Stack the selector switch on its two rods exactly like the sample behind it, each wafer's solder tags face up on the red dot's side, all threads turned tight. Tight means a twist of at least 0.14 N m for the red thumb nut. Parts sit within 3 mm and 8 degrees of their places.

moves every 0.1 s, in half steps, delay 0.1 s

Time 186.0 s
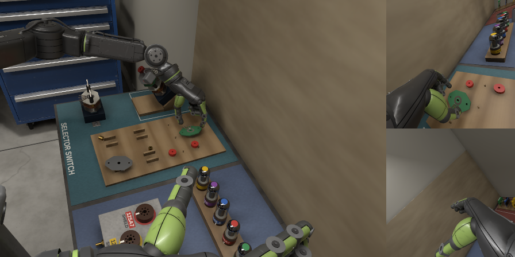C543 R517560291555514582583495445096t515488623i521606624m504606625r487607622l472604602e465607210 L513659423510597479405516528034t515487624i515420625m506456574r490460566l478461560e411606440

L499516498
L499512498
L499506498
L499502498
L499502498
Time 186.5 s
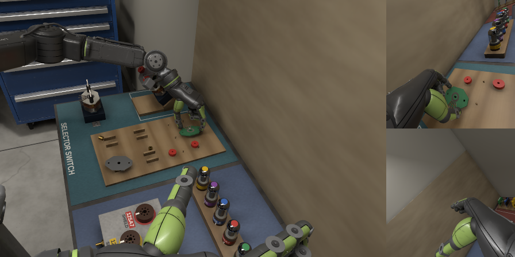C543 R517560291555514582583495445096t515488623i521606624m504606625r487607622l472604602e465607210 L513662423510597478406516528034t515487624i515420625m506456574r490460566l478461560e411608439

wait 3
L497498499
Lt500495500i500505500
hold
Lt500495500i500499500
Lt500495500i500498500
hold
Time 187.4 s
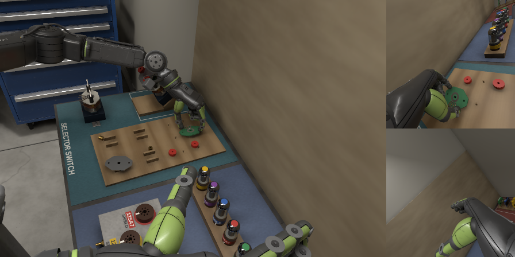C543 R517560291555514582583495445096t515488623i521606624m504606625r487607622l472604602e465607210 L513662423510597478406516528029t515483624i515422625m506456574r490460566l478461560e411608439

Lt500501500i500501500
Lt501493499i501509499m500500499r500500499l500500499
Lt501485497i501516498m500500497r500500497l501500497
Lt501480495i502520496
Li502519496m500500497r500500497l501499497
Lm500500497r500500497l501500497
